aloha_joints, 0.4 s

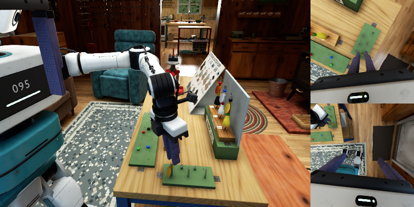R joints 154 32 -115 91 142 -104 53, 359 -169 1199, 0 0 -100, 0 -100 0, 128. L joints 94 27 -93 91 83 -92 109, 520 140 889, 13 13 -98, 72 -69 0, 19. Torso joints 303. Base. Camera 606 -350 1318, -26 86 -43, 96 29 0
[1.642, 0.477, -1.620, 1.584, 1.457, -1.611, 1.908, 0.15, 2.694, 0.562, -2.006, 1.582, 2.480, -1.815, 0.923, 1.00, 0.303, 0.000, 0.000, 0.000]

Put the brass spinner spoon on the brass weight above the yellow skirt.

[1.602, 0.477, -1.635, 1.587, 1.421, -1.578, 1.917, 0.15, 2.694, 0.563, -2.006, 1.582, 2.480, -1.815, 0.923, 1.00, 0.303, 0.000, 0.000, 0.000]
